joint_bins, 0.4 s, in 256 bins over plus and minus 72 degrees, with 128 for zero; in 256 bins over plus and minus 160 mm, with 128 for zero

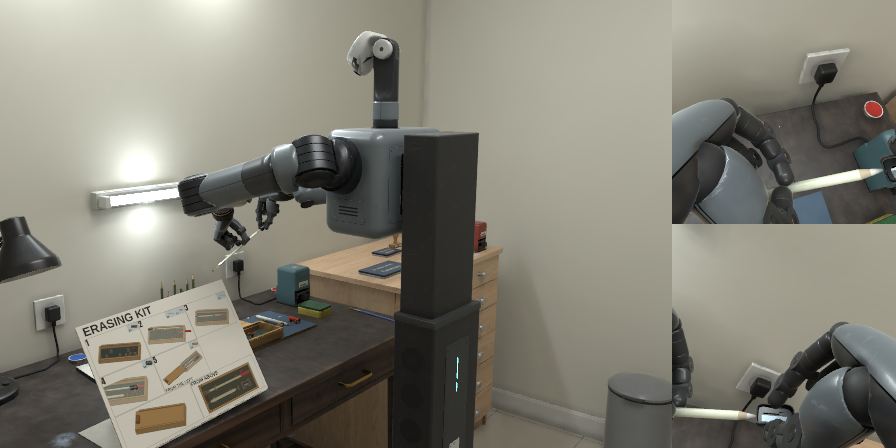R joints 44 53 -60 118 13 -80 91, 606 -121 306, 26 4 -97, 94 -25 24, 2, tips 16 33 123, 25 59 124, 6 45 63, -14 43 56. L joints 63 39 -69 90 71 -52 82, 617 -42 246, -34 -58 -74, -90 -3 43, 0, tips 17 -37 108, 24 -51 110, 6 -45 63, -14 -43 56. Torso joints 755. Base. Camera -901 1301 696, 64 -75 -19, -76 -65 0

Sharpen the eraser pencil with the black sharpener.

128 125 126 126 126 128 129 0 128 128 128 128 128 128 128 128 128 128 128 128 128 128 128 128 128 128 128 0 128 128 128 128 128 128 128 128 128 128 128 128 128 128 128 128
